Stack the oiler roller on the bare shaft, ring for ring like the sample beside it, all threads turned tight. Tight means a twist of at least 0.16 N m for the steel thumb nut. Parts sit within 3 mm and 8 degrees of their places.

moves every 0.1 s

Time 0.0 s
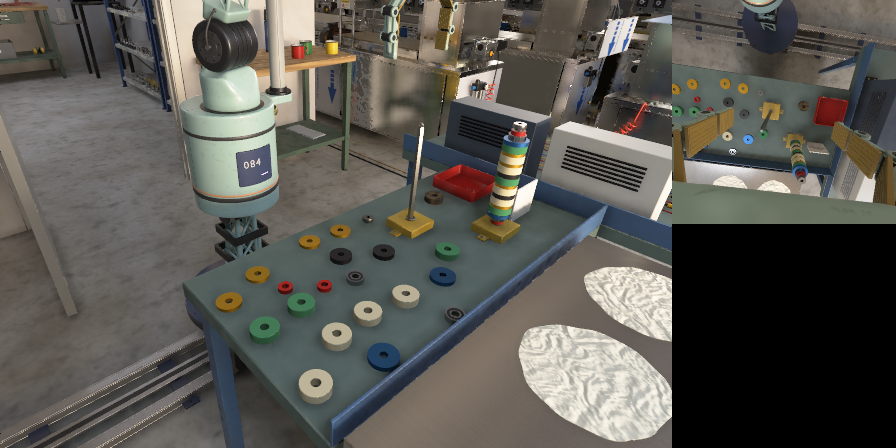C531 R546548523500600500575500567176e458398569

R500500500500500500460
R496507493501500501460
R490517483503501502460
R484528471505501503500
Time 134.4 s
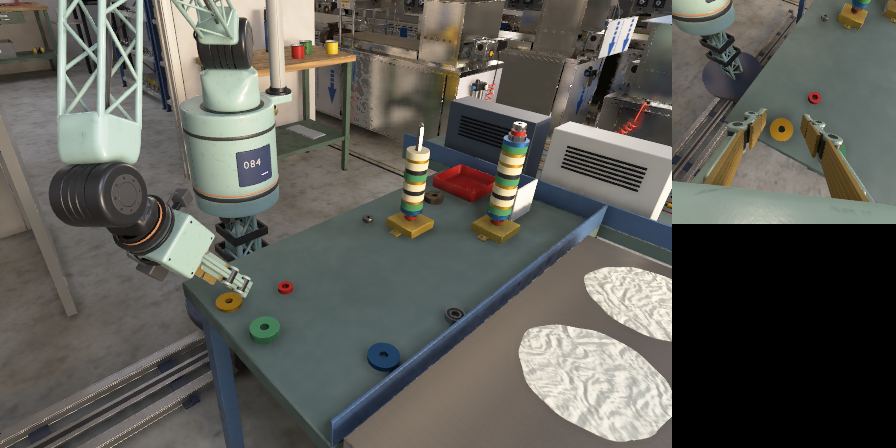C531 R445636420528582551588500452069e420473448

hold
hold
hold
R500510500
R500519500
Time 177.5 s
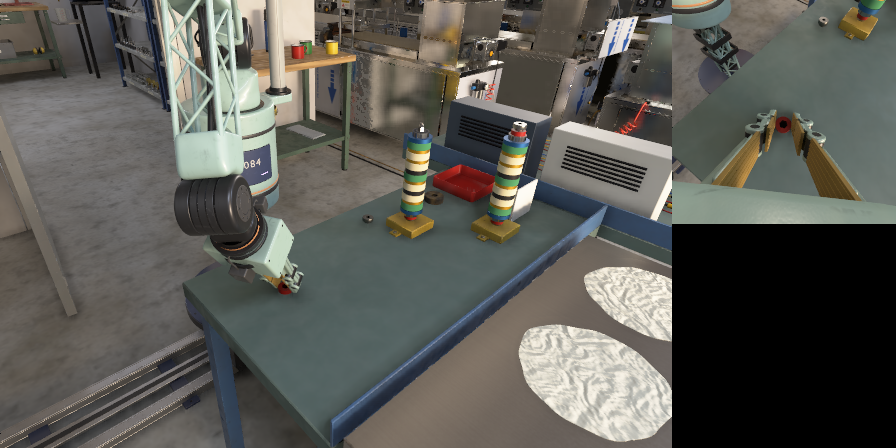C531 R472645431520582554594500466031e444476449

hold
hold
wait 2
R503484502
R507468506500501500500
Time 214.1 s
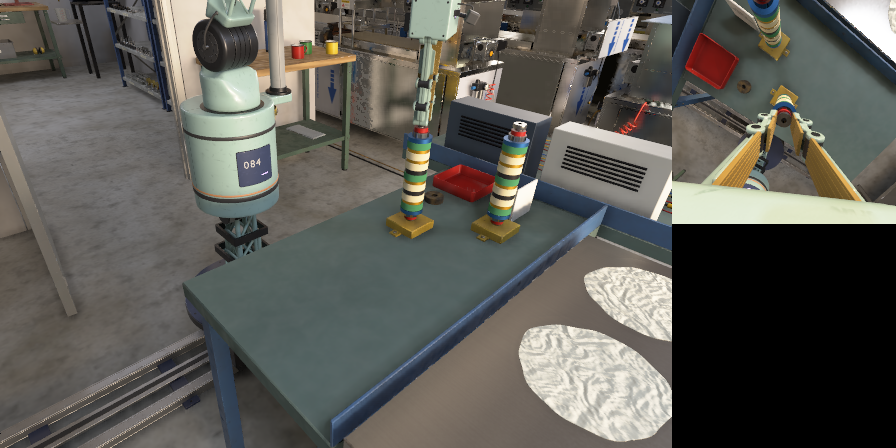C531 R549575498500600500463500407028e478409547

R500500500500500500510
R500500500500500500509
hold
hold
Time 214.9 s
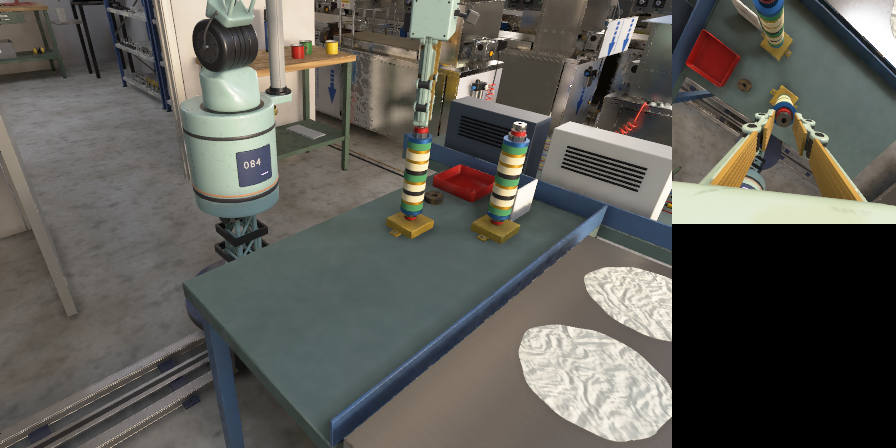C531 R549575498500600500471500404038e478409547

R500500500500462500500
R500500500500457500500
R500500500500456500500
R500500500500457500500
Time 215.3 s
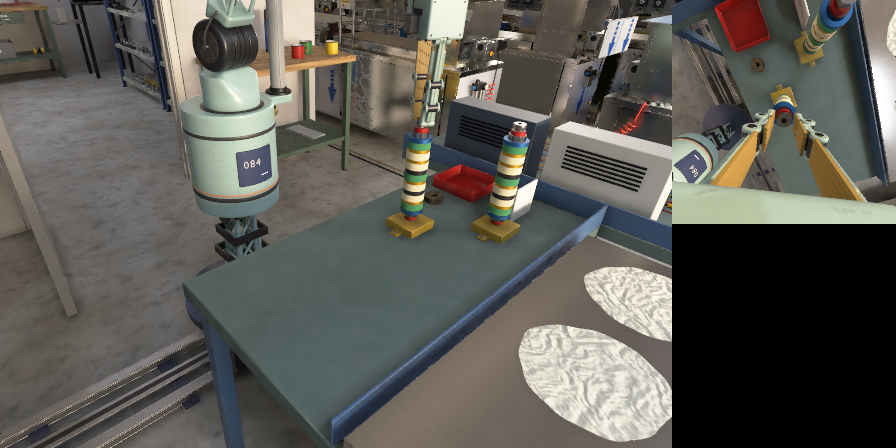C531 R549575498500600500531500405038e478409547

R500500500500457500500
R500500500500457500500
R500500500500457500500
R500500500500457500500
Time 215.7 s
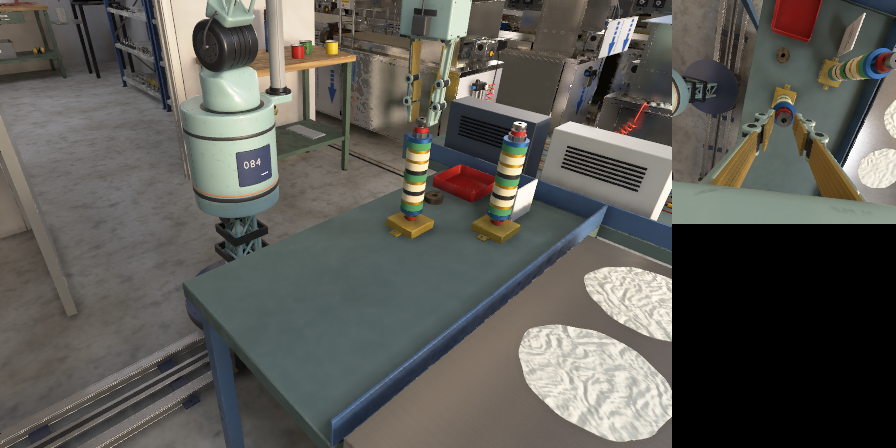C531 R549575498500600500580500440038e478409547

R500500500500457500500
R500500500500457500500
R500500500500457500500
R500500500500457500500
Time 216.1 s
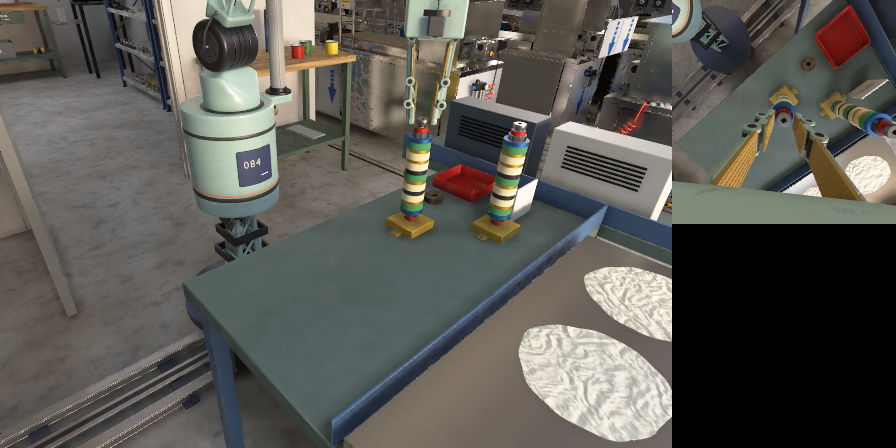C531 R549575498500600500600500498038e478409547

R500500500500457501500
R500500500500457501500
R501500500500457500500
R500500500500457500500
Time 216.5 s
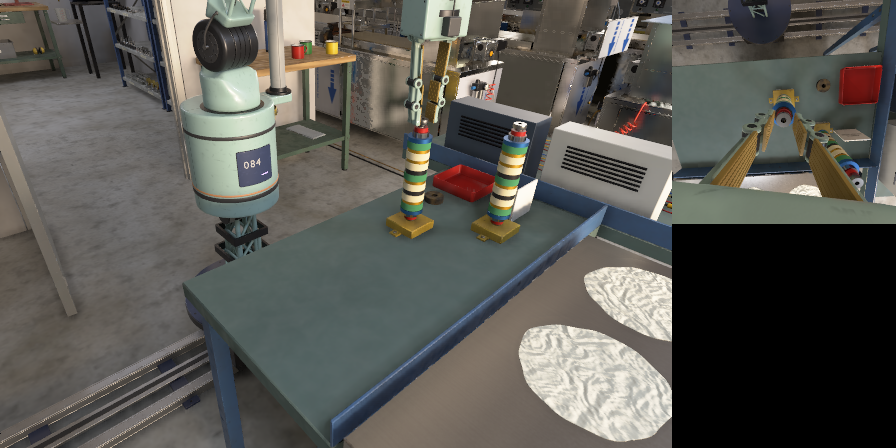C531 R549575498500600500583500556038e478409547

R500500500500457500500
R500500500500457500500
R500500500500457500500
R500500500500458500500
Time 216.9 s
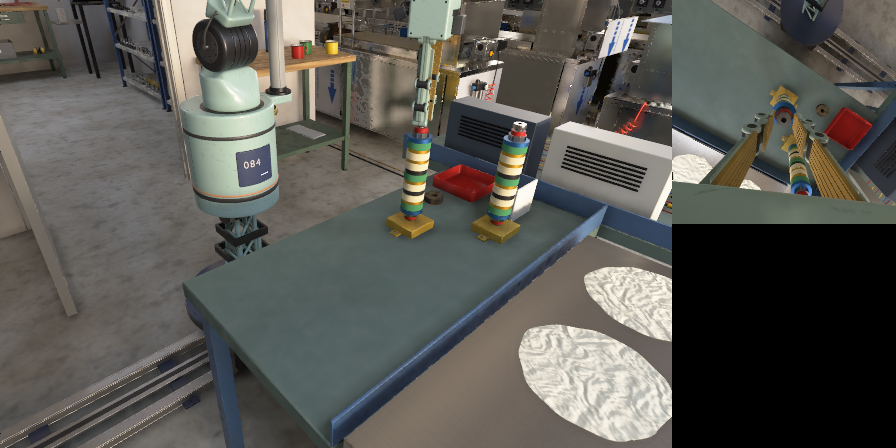C531 R549575498500600500535500594038e478409547

R500500500500458500500
R500500500500457500500
R500500500500457500500
R500500500500457500500
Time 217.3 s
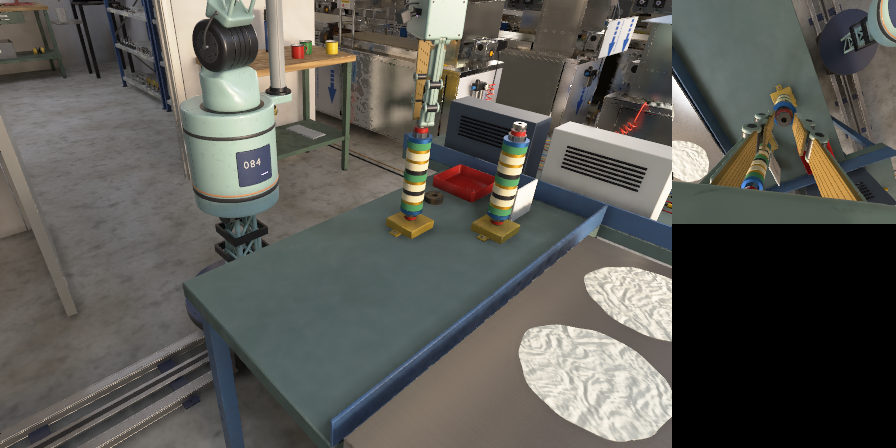C531 R549575498500600500474500597038e478409547

R500500500500457500500
R500500500500457500500
R500500500500457500500
R500500500500457500500
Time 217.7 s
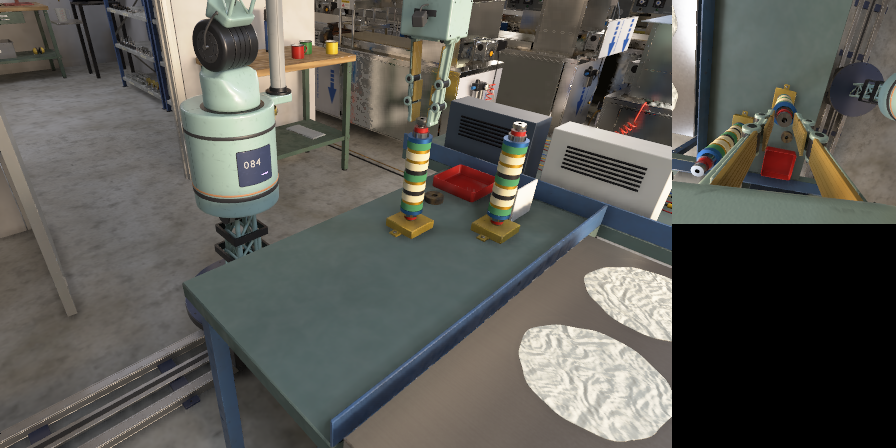C531 R549575498500600500423500564038e478409547

R499500500500457500500
R500500500500457500500
R500500500500457500500
R500500500500458500500
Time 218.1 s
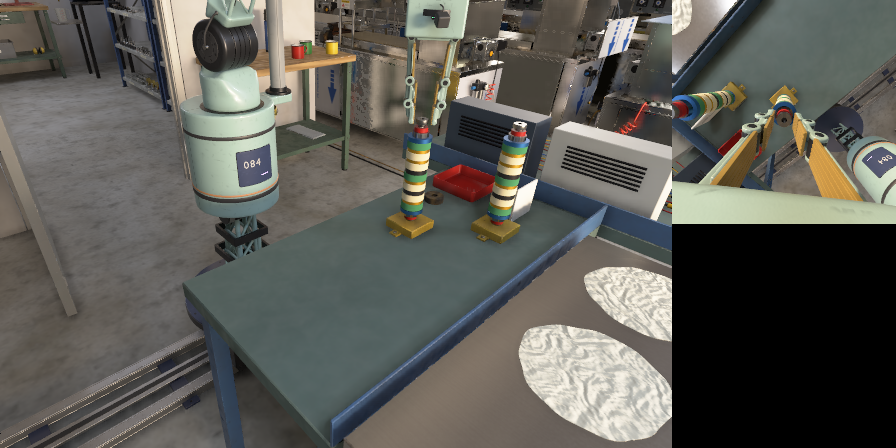C531 R549575498500600500400500507038e478409547

R500500500500458500500
R500500500500457500500
R500500500500457500500
R500500500500457500500
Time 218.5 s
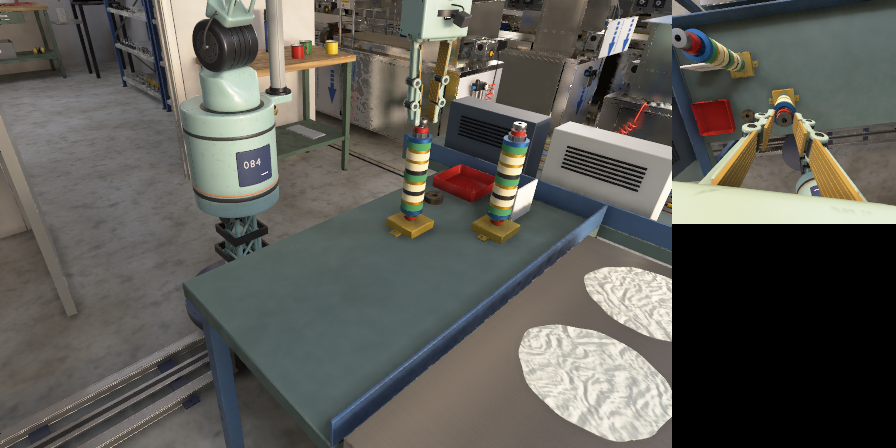C531 R549575498500600500414500449038e478409547

R500500500500469500500
R500500500500486500500
hold
R500500500500501500482
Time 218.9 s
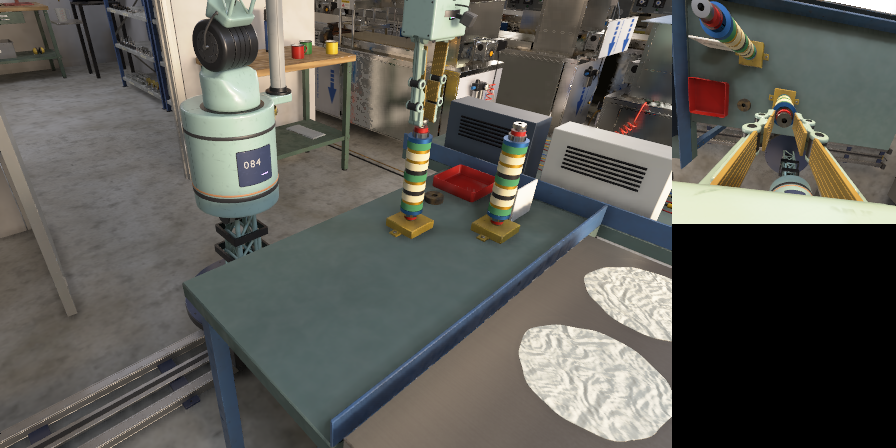C531 R549575498500600500426500432038e478409547

hold
R500500500500500500500
hold
hold
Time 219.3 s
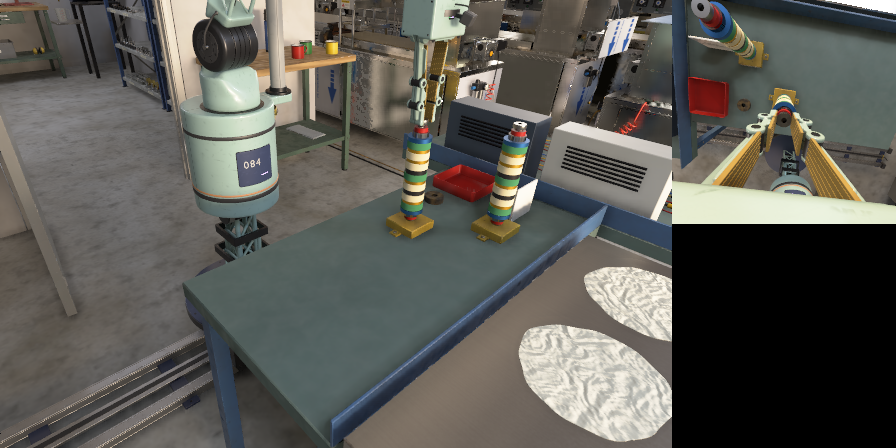C531 R549575498500600500426500432028e478409547

R500501500500512500500
R500501500500529500500
R500501500500541500500
R500501500500544500500
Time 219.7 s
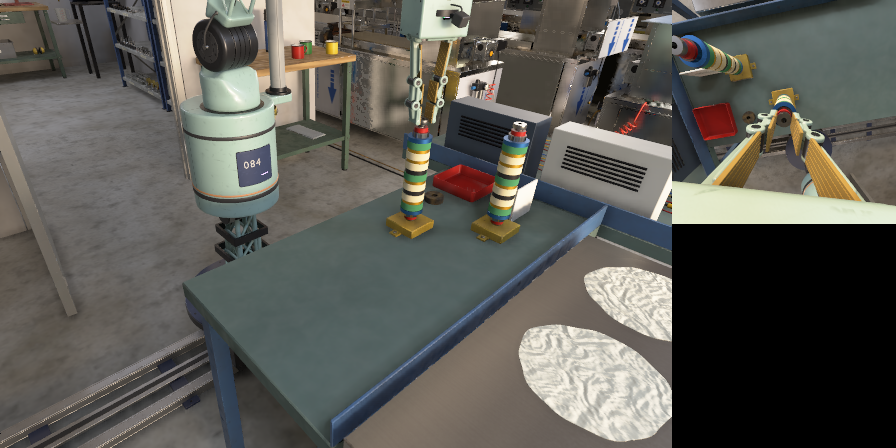C531 R549575498500600500405500468028e478409547

R500501500500543500500
R500501500500543500500
R500501500500543500500
R500501500500543500500
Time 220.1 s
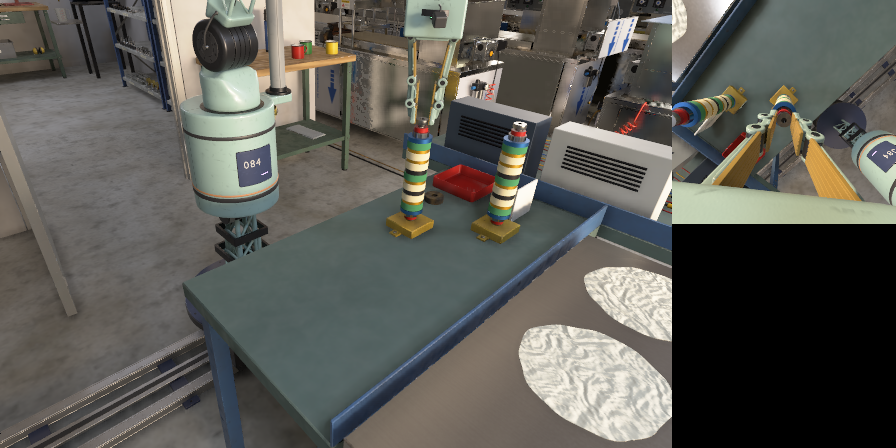C531 R549575498500600500404500529028e478409547

R500501500500543500500
R500501500500543500500
R500501500500543500500
R500501500500543500500
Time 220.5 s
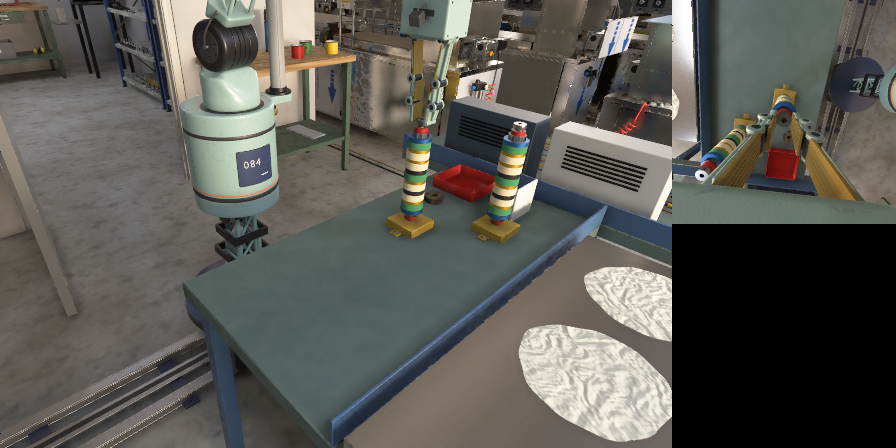C531 R549575498500600500439500579028e478409547

R500501500500543500500
R500501500500543500500
R500501500500543500500
R500501500500543500500
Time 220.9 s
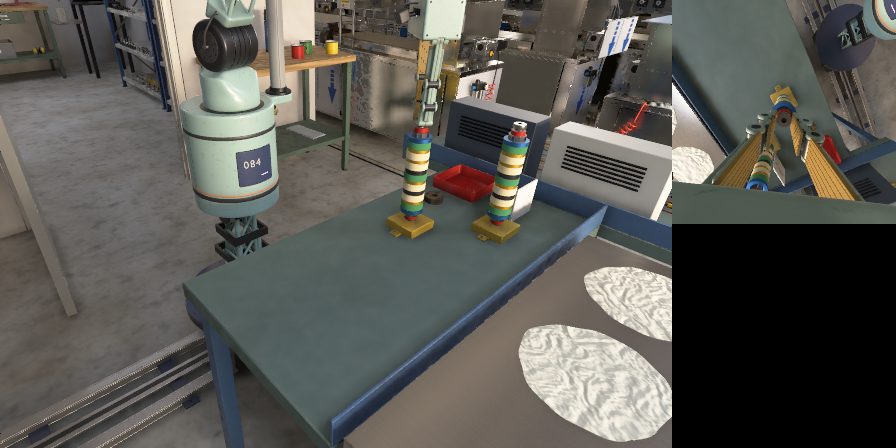C531 R549575498500600500496500600028e478409547

R500501500500543500500
R500501500500543500500
R500501500500543500500
R500501500500543500500
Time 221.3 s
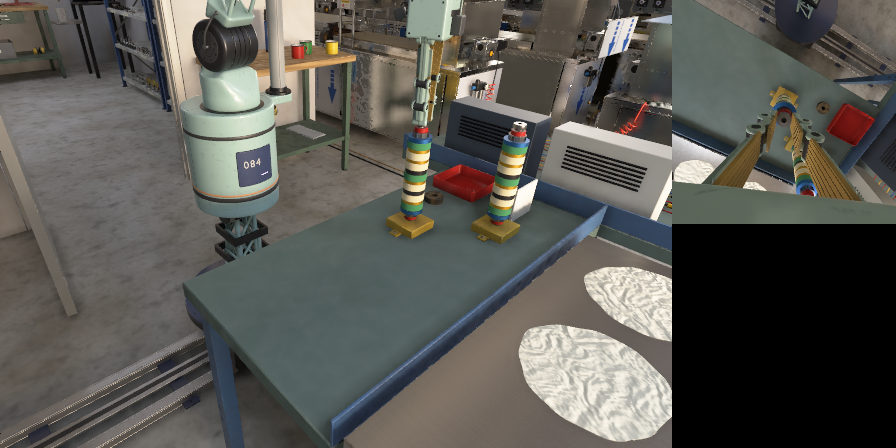C531 R549575498500600500554500584028e478409547

R500501500500543500500
R500501500500543500500
R500501500500543500500
R500501500500543500500
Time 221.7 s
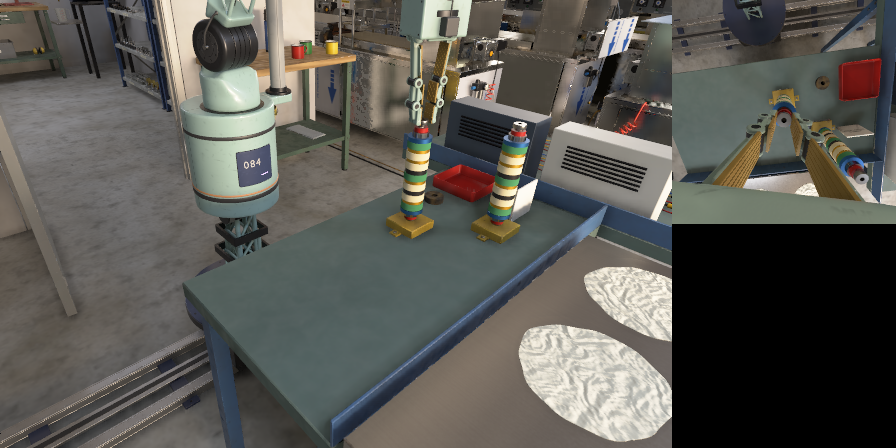C531 R549575498500600500593500537028e478409547

R500501500500543500500
R501501500500543500500
R501501500500543500500
R500501500500544500500
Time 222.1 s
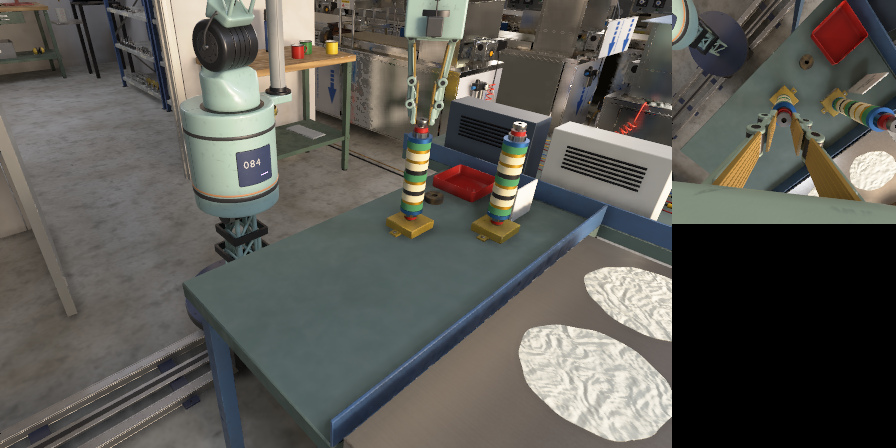C531 R549575498500600500597500476028e478409547

R500501500500543500500
R500501500500543500500
R501501500500543500500
R501501500500543500500
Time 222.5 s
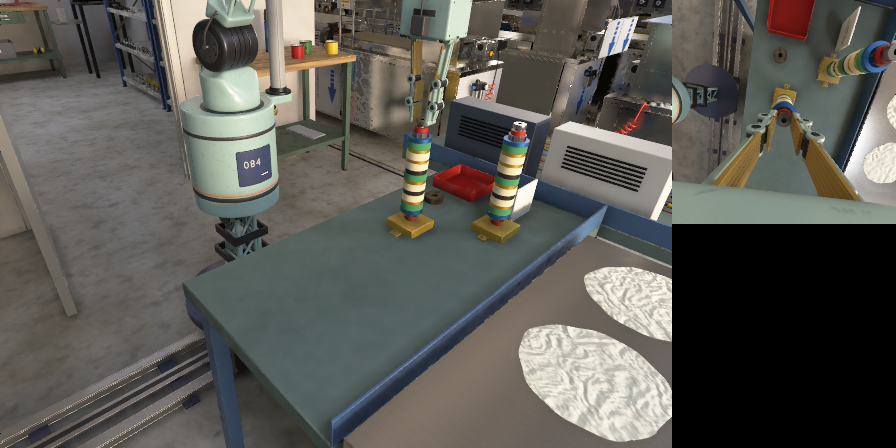C531 R549575498500600500565500424028e478409547

R501501500500543500500
R500501500500543500500
R500501500500543499500
R500501500500543499500
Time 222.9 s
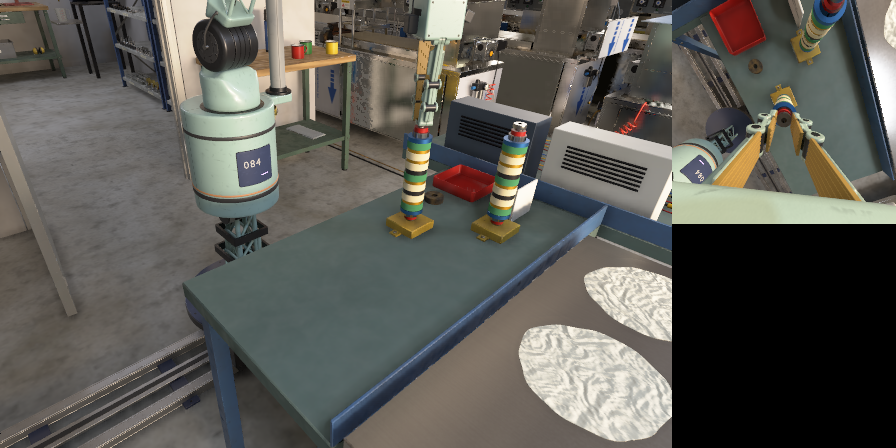C531 R549575498500600500509500400028e478409547

R500501500500543500500
R501501500500541500500
R501501500500528500500
hold
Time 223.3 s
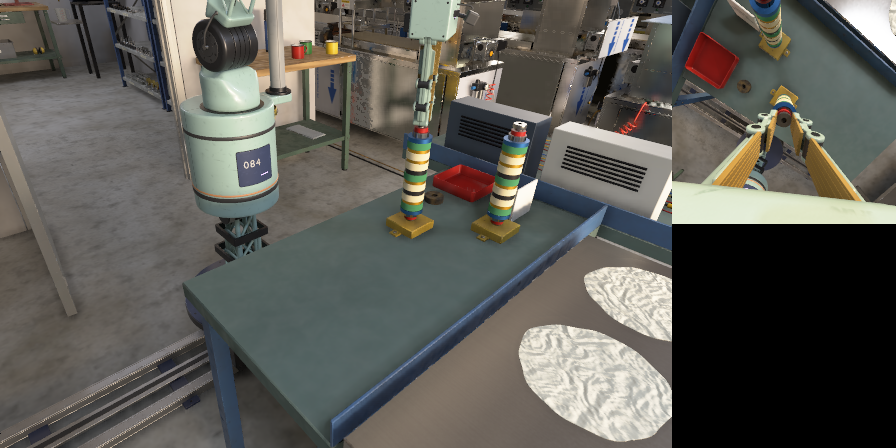C531 R549575498500600500462500407028e479409547

hold
hold
R500500500500500500500
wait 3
R500500500500500500510
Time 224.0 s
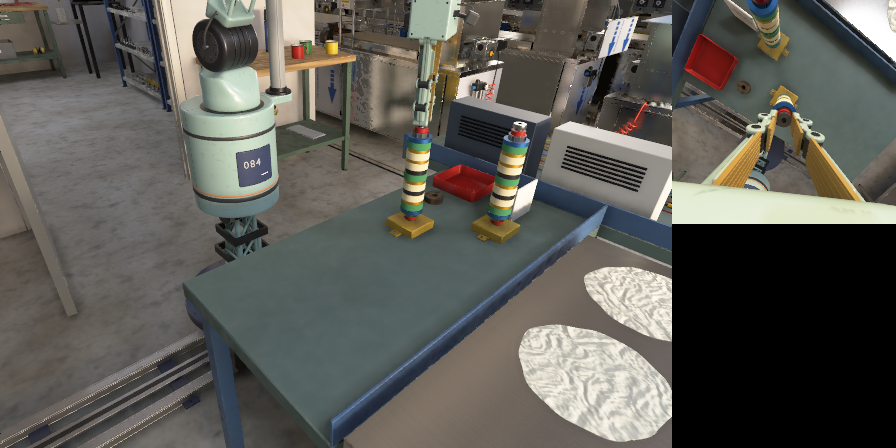C531 R549575498500600500462500408028e478409547

hold
hold
hold
R500500500500495500500
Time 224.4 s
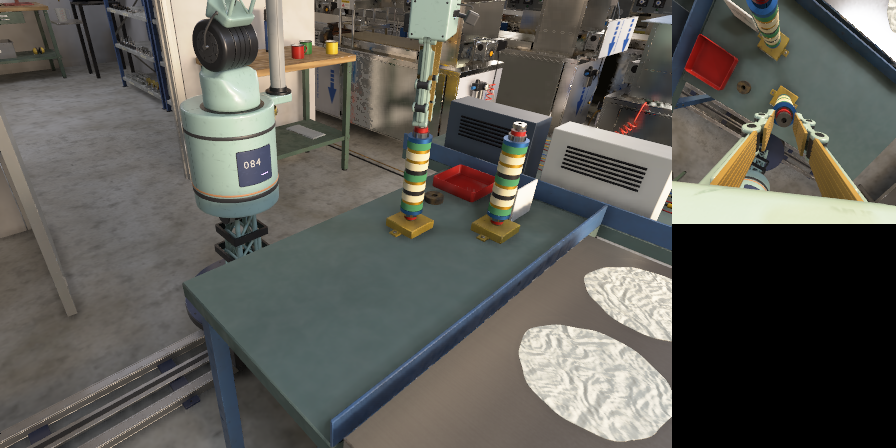C531 R549575498500600500462500408039e478409547

R500500500500481500500
R500500500500469500500
R500500500500462500500
R501500500500459500500
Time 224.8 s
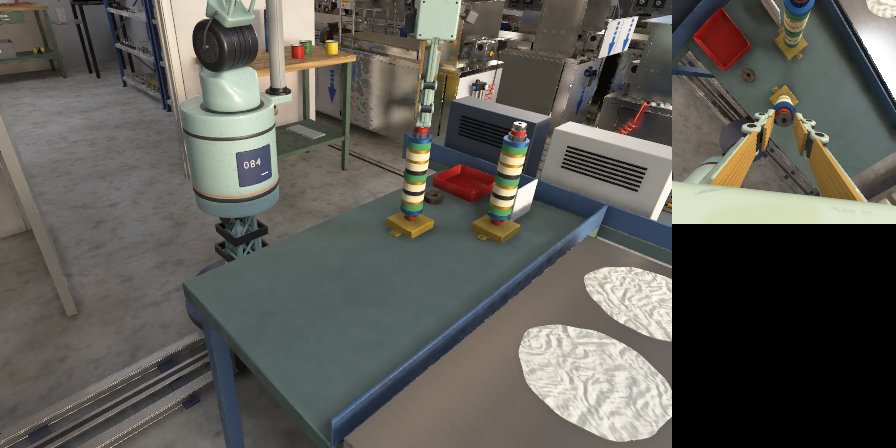C531 R549575498500600500498500400038e478409547

R501500500500458500500
R500501500500457500500
R499501500500457500500
R500500500500456500500
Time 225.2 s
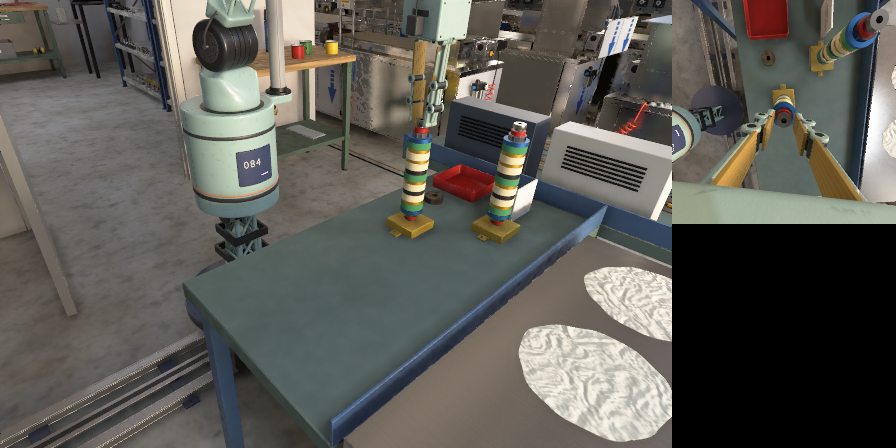C531 R549575498500600500556500417038e478409547

R500499500500457500500
R500500500500457500500
R500500500500456500500
R500500500500456500500
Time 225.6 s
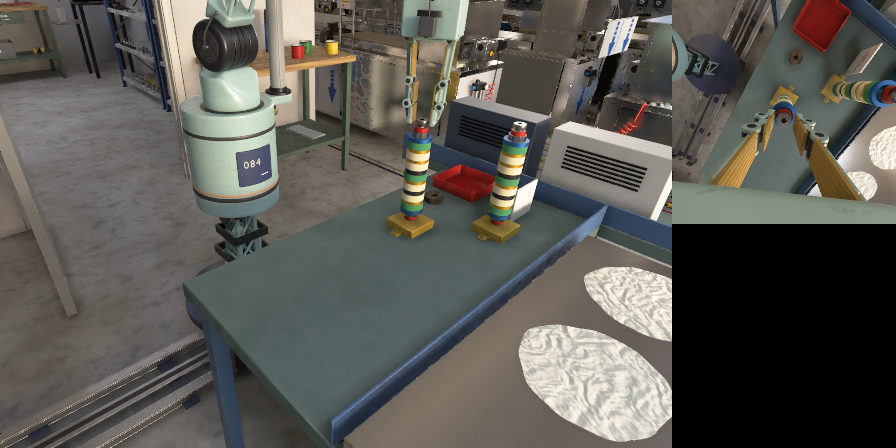C531 R549575498500600500594500466038e478409547

R500500500500457501500
R500500500500457501500
R501500500500457500500
R500500500500457500500
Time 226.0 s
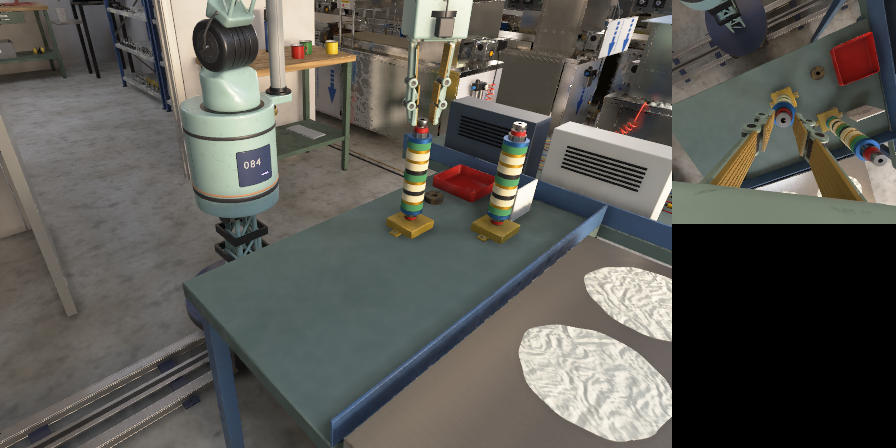C531 R549575498500600500596500527038e479409547

R499500500500457500500
R500501500500457500500
R500500500500456500500
R500500500500456500500
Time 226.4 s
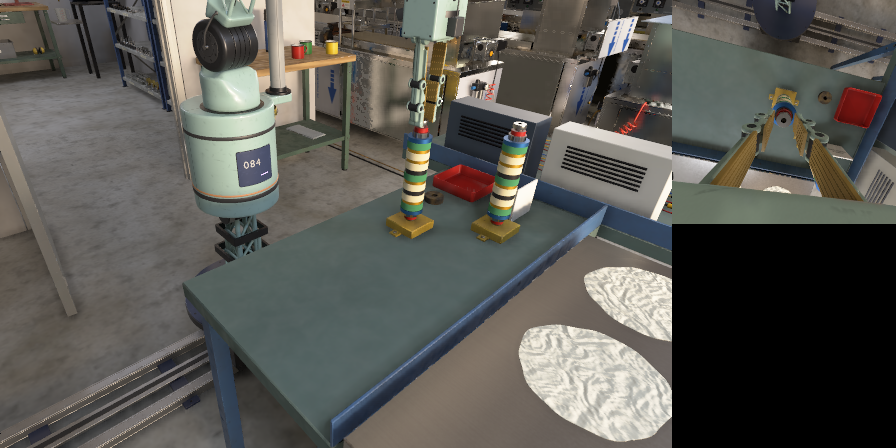C531 R549575498500600500562500578038e478409547

R500500500500457500500
R500500500500457500500
R500500500500457500500
R500500500500457500500
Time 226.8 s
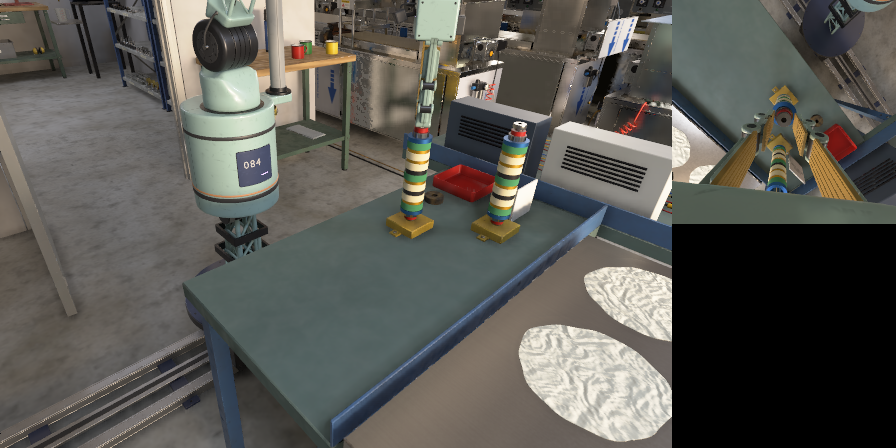C531 R549575498500600500505500600038e478409547

R500500500500457500500
R500500500500456500500
R500500500500457500500
R500500500500457500500
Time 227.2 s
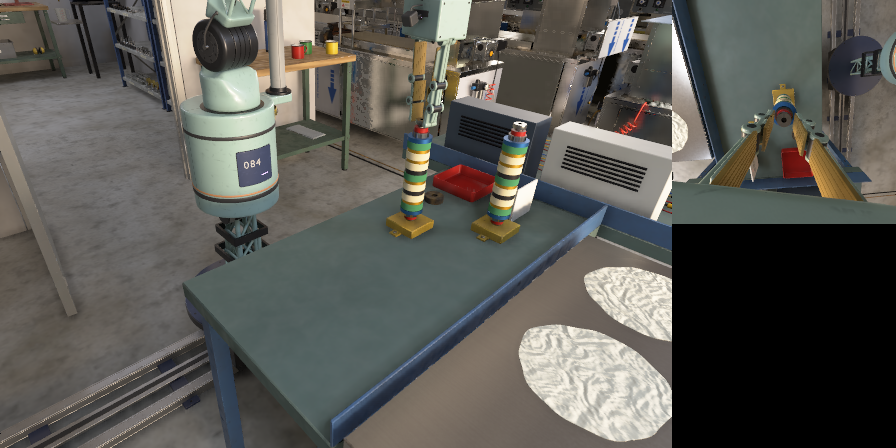C531 R549575498500600500446500584038e478409547

R500500500500457500500
R500500500500456500500
R500500500500457500500
R500500500500468500500
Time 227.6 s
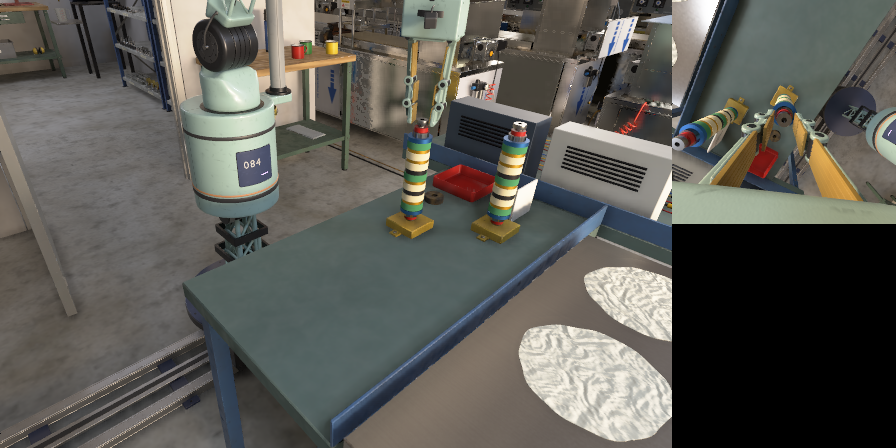C531 R549575498500600500407500537038e479410547

R500500500500484500500
hold
R500500500500500500481
hold
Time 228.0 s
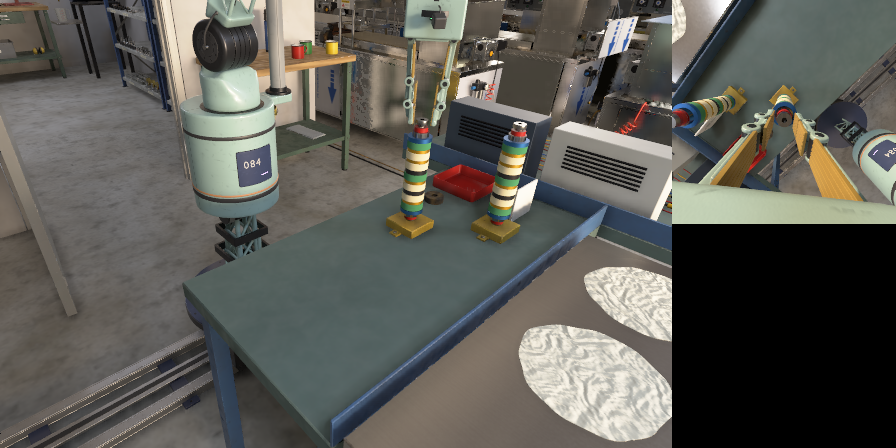C531 R549575498500600500403500523039e479410547

hold
hold
hold
hold
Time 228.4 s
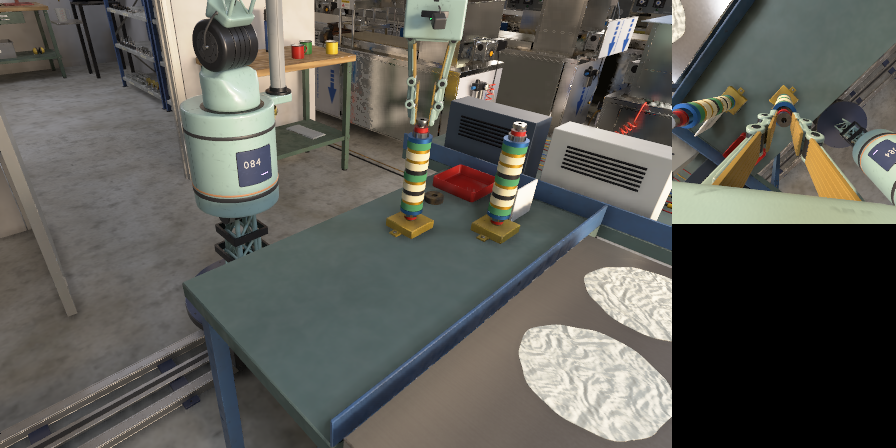C531 R549575498500600500403500523028e479410547

hold
hold
R500500499500518500500
R500500499500535500500
R500500500500543500500
